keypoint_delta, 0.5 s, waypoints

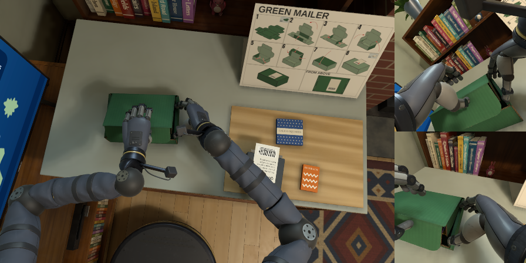R -64 968 275, -58 81 2, 8 3 100, 83, tips 15 -2 125, 21 96 126, 4 96 125, -13 96 121, -28 97 106. L -148 899 250, 2 86 51, -3 51 -86, 48, tips 16 -16 124, 21 -79 126, 4 -79 125, -13 -80 122, -27 -81 109. Base. Camera 1214, 0 97 24, 100 0 0

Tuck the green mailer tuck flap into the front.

R500512500501500503502502494t494501500i498501499m500499500r500500500l500501500 L488472482501500508501490512t499502500m500500500r500500500l500501500 B500500500
